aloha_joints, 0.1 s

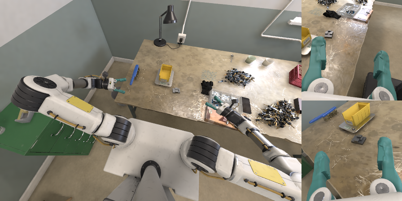R joints 106 77 61 117 19 42 55, 411 -300 227, 66 73 -19, 74 -67 -1, 72. L joints 92 45 46 117 -146 -80 -151, 339 278 298, 26 -95 -18, -95 -22 -20, 72. Torso joints 693. Camera 4 16 817, 46 12 -88, 24 -97 0
[1.598, 0.789, 0.798, 2.035, -2.544, -1.403, -2.627, 1.00, 1.854, 1.340, 1.064, 2.047, 0.339, 0.736, 0.956, 1.00, 0.693]

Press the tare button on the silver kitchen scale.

[1.603, 0.783, 0.806, 2.036, -2.542, -1.405, -2.621, 1.00, 1.857, 1.335, 1.067, 2.051, 0.342, 0.737, 0.958, 1.00, 0.669]
